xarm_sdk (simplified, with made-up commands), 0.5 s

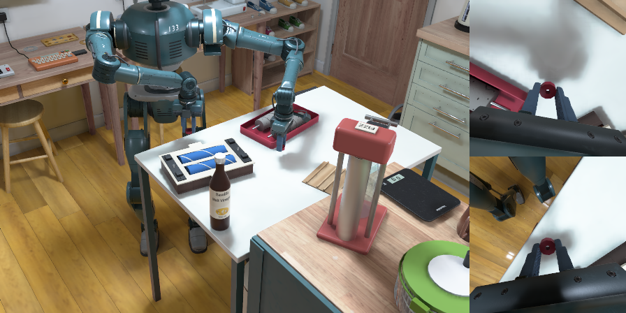R 269 102 51, 0 0 -100, 19 98 0, 27. L 415 445 52, 1 0 -100, 87 -49 1, 29. Base. Camera 1961 92 1099, -81 9 -57, 10 99 2
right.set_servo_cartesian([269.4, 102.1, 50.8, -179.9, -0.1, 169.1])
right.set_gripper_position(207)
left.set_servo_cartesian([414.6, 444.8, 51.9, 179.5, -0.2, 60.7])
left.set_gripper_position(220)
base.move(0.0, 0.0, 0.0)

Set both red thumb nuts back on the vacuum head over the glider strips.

right.set_servo_cartesian([327.4, 89.1, 135.8, -180.2, 0.0, 176.9])
right.set_gripper_position(7)
left.set_servo_cartesian([422.2, 378.9, 133.5, 180.1, 0.0, 74.2])
left.set_gripper_position(7)
